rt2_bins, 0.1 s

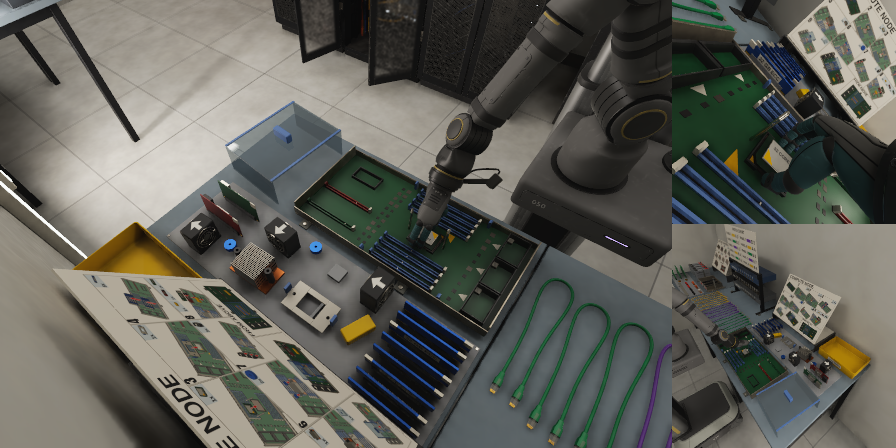R 386 -192 19, 2 -1 -100, 100 -1 2, 40, tips 13 13 105, 17 65 105, 3 66 105. Base. Camera 821 -34 684, -42 -40 -81, -63 77 -5

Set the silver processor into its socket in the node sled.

0 128 128 128 128 128 128 124 128 126 128 128 129 128 128 129 128 128 128 128
